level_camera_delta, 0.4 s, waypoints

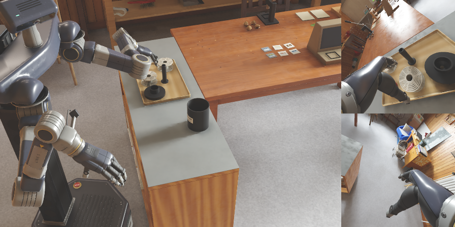R -240 886 771, 0 100 0, 99 0 -13, 96, tips 15 -12 123, 21 106 124, 4 106 125, -13 107 122, -28 104 102. L -183 1155 1776, 0 100 -1, -92 -1 -40, 96, tips 15 12 123, 21 -106 124, 4 -106 125, -13 -107 122, -28 -104 102. Base. Camera 1251, -3 64 77, 100 4 0

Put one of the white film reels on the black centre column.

R500500500 L500508500501500500500 B500500500
